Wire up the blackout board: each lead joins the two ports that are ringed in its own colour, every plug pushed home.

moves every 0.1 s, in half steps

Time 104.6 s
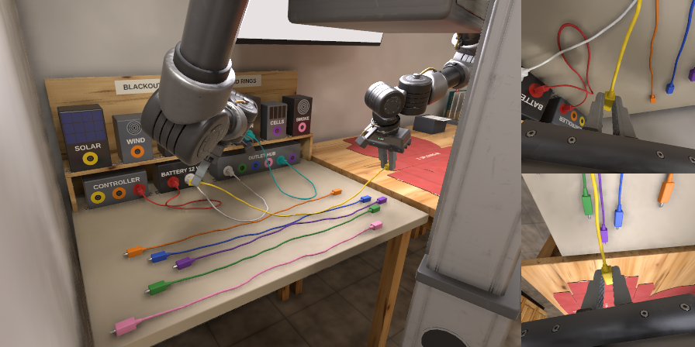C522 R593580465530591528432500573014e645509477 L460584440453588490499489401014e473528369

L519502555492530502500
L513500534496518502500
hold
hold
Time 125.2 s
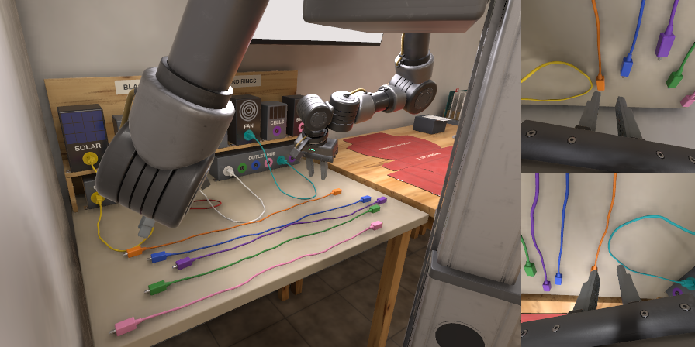C522 R546591471520592534415499552028e606528481 L439594395459588478536494407025e473532333

R582524539518530484500 L474510504502470514500
R570522535515526487500 L476508503502476512500
R553518527512520490500 L482506504503482510500
R530510514 L488504502502490506500
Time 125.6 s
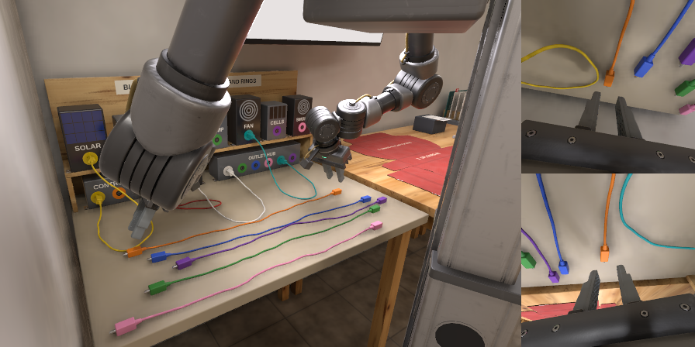C522 R560595478535585538426500567028e610526483 L434595396456585472553499415025e472531339

hold
R500498500502500499500 L500500500
hold
hold
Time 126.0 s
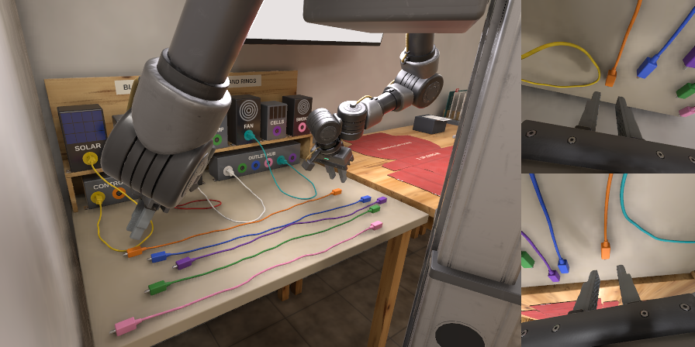C522 R562595478536585539427500568028e610525483 L433596396455585471554500416025e472530340

hold
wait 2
R499500498 L501500497
hold
hold
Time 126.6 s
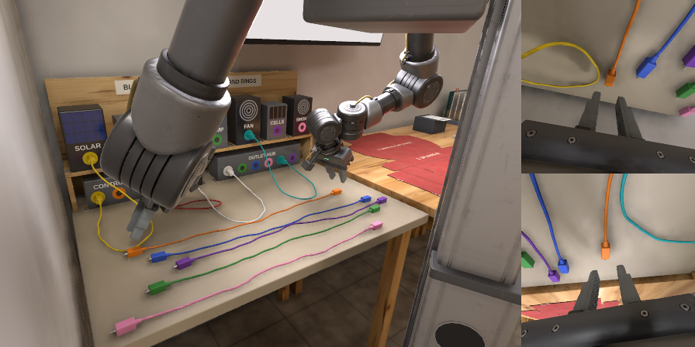C522 R562596478536585539427500568028e610525483 L434596396455585472554500416025e472531340

hold
R500516500498498501500 L498516501500498500497
R499532498 L498534501500496500500
R499544498500498500500 L500544500500494500500
